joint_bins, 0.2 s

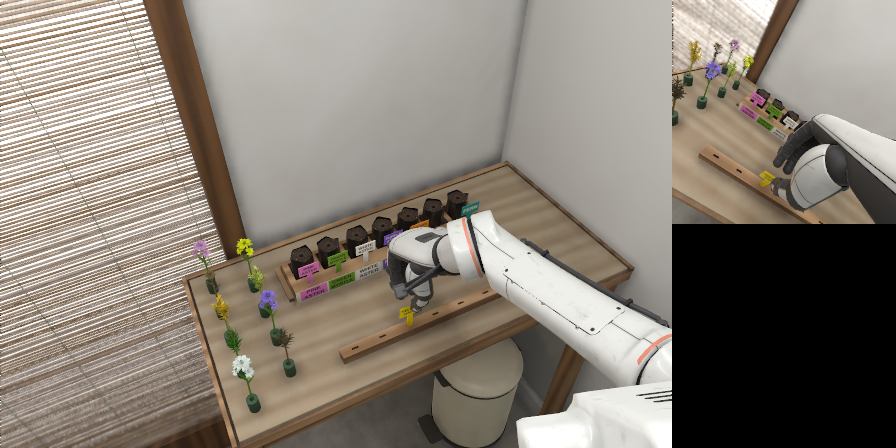R joints -8 -24 128 -15 44 -6, 494 73 123, 2 0 -100, 100 7 2, 16, tips 21 48 177, 34 85 178, 9 85 178, -14 57 94, -30 56 84. Torso joints 341. Base. Camera -80 356 918, 70 -19 -68, -33 -94 -8

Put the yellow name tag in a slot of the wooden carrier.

129 131 134 131 118 130 29 128 128 128 128 128 128 128 128 128 128 128 128 128 128 128 128 128 128 128
